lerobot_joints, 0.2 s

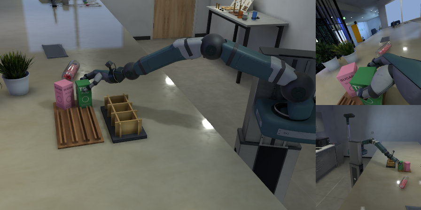R joints 101 66 56 -7 70, -67 -852 1104, 43 -74 -51, -86 -50 0, 56, tips 15 9 124, 24 79 125, 6 80 125. Torso joints 763. Base. Camera 1149 -418 1712, -87 -7 -48, -11 99 5
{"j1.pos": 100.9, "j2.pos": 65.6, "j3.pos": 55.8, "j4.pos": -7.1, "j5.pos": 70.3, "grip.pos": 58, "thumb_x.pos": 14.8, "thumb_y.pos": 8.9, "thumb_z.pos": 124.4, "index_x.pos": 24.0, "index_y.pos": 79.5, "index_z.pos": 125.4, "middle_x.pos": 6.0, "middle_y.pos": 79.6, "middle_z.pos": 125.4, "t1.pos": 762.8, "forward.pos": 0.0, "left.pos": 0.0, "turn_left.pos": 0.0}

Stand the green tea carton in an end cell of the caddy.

{"j1.pos": 100.9, "j2.pos": 65.6, "j3.pos": 55.9, "j4.pos": -7.1, "j5.pos": 70.4, "grip.pos": 40, "thumb_x.pos": 15.4, "thumb_y.pos": 20.9, "thumb_z.pos": 123.4, "index_x.pos": 23.5, "index_y.pos": 75.7, "index_z.pos": 124.9, "middle_x.pos": 6.1, "middle_y.pos": 76.3, "middle_z.pos": 124.4, "t1.pos": 762.8, "forward.pos": 0.0, "left.pos": 0.0, "turn_left.pos": 0.0}
